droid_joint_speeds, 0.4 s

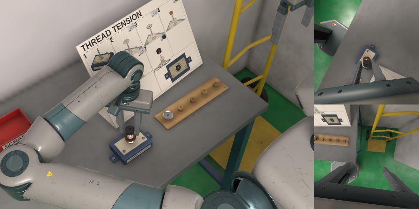R joints 108 70 -81 123 -70 108 -123, 439 -380 241, 0 0 -100, 0 -100 0, 128. L joints 88 42 -81 122 92 -97 -147, 502 182 103, 0 1 -100, 73 68 0, 36. Torso joints 612. Base. Camera -94 526 1097, 49 -37 -79, -59 -81 1

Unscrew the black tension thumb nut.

[0.00, 0.00, 0.00, 0.00, 0.00, 0.00, 0.00, 0.00, -0.01, 0.00, 0.00, 0.00, -0.01, 0.00, -0.07, 1.00, 0.000, 0.000, 0.000, 0.000]
